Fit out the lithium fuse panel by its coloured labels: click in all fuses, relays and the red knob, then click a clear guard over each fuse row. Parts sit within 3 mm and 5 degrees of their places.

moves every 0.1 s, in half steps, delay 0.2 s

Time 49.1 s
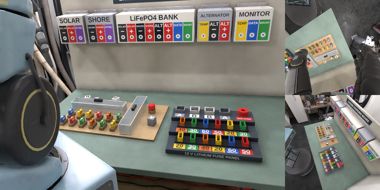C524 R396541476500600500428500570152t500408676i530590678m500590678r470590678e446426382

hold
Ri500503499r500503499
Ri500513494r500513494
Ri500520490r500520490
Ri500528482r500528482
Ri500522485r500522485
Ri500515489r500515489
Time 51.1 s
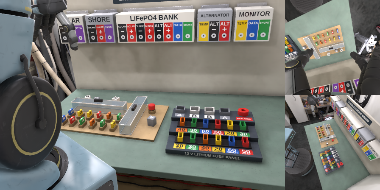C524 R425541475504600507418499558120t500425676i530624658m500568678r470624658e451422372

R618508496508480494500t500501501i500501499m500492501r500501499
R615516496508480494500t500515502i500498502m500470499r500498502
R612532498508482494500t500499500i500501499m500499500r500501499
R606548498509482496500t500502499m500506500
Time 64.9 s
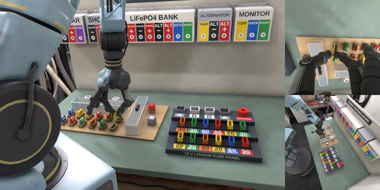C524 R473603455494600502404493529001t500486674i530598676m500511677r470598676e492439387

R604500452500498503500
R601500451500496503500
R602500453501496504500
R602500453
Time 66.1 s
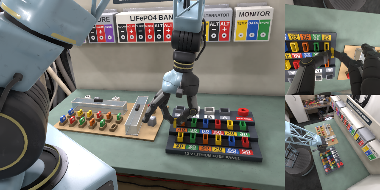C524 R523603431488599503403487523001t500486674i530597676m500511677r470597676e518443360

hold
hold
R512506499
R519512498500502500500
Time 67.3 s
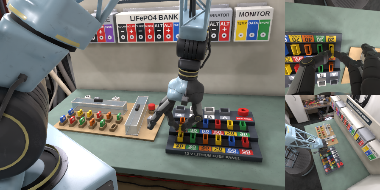C524 R527610431488599502404488524001t500487674i530597676m500511677r470597676e522448364

R500532500
R500536500
R500530500
R498526501
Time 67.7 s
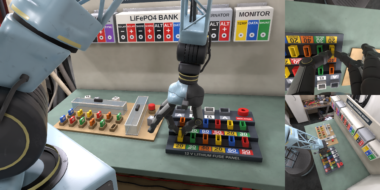C524 R527613431488599502404488524001t500488673i530597676m500512677r470597676e523449365

R498516501
R498504501
R498500501
R498498501
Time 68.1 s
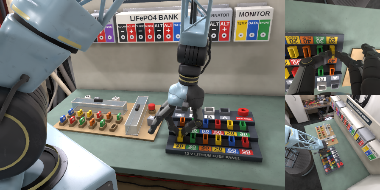C524 R527613431488599502404488524001t500488673i530597676m500512677r470597676e523449365

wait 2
Rt500517492m500470485
Rt500501500m500499500
Rt500499500m500500501
Rm500500499
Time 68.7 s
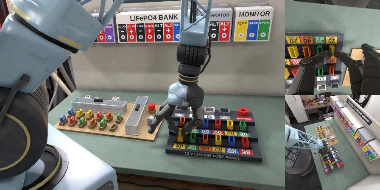C524 R527612431488599502404488524002t500487674i530597676m500512677r470597676e523449365

Rt500500499m500500499
R500500500t500500499m500500499
Rt500498499m500502499
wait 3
Rt500499501i500510494m500502501r500510494
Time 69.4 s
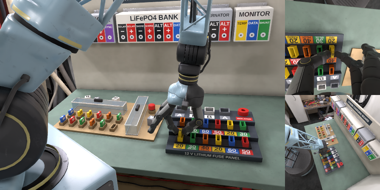C524 R526612431488599502404488524009t500483673i530597676m500515677r470597676e523449365

Rt500498502i500516490m500502501r500516490
R500494500i500520487m500502501r500520487
R500480500t500498502i500516489r500516489
R490468507i500512491r500512491
R474460519i500508493m500501500r500508493
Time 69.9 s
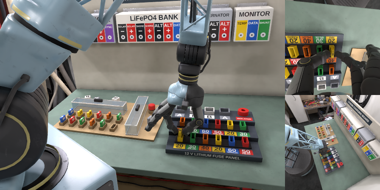C524 R527612431488599502404488524013t500481675i530611668m500517678r470611668e523449365

R449466539t500499500
R428478554499502498500i500503497r500503497
R412490566
R405498570500502497500
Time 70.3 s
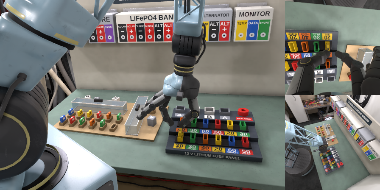C524 R522605435489599502404488524015t500480676i530623658m500518678r470623658e518445364

R403500571500502497500i500501500r500501500
R405500570500502497500
R404500572500502497500
R405500570499502498500
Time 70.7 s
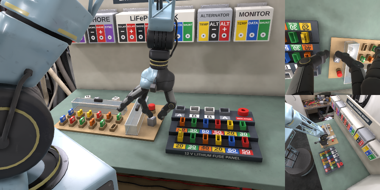C524 R501604450491600502404491526016t500479676i530625656m500518678r470625656e506443381

R405502570499502498500
R406504571500502497500
R414512562500502497500
R429522551
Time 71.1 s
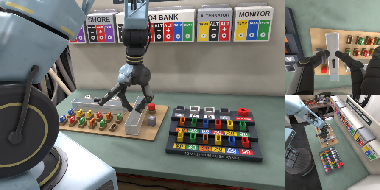C524 R482604465493600501404493527016t500479676i530625657m500518678r470625657e496445394

R455530534502502499500
R476530518
R491522504
hold
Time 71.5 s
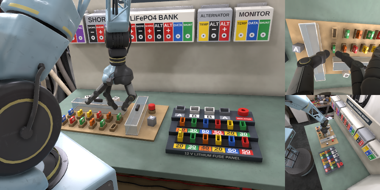C524 R469608474494600501404494529016t500479676i530625657m500518678r470625657e490449403

hold
R500498500500500500500
hold
hold
